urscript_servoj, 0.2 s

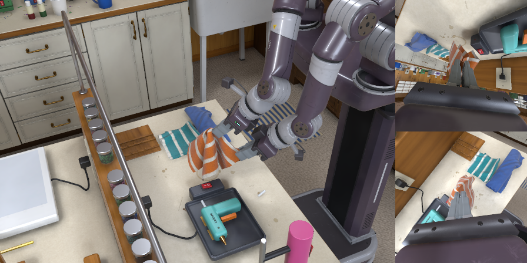R joints -50 42 34 66 -51 55 -50, 464 69 999, 46 -44 -77, -69 -72 0, 2. L joints 9 -2 96 74 116 40 -165, 413 117 936, 52 -51 -69, 70 72 0, 9. Torso joints 811. Base. Camera 823 925 1780, -25 -72 -64, -93 36 -4
servoj([-0.8719, 0.7278, 0.5857, 1.1484, -0.8946, 0.9638, -0.8656]) # right
rq_move(249) # right
servoj([0.1652, -0.0429, 1.6801, 1.2963, 2.0177, 0.7039, -2.8830]) # left
rq_move(229) # left
set_torso([0.811])
set_base([0.000, 0.000, 0.0000])

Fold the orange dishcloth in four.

servoj([-0.8704, 0.7251, 0.5876, 1.1510, -0.8967, 0.9616, -0.8652]) # right
rq_move(255) # right
servoj([0.1634, -0.0436, 1.6803, 1.2971, 2.0191, 0.7034, -2.8826]) # left
rq_move(243) # left
set_base([0.000, 0.000, 0.0001])
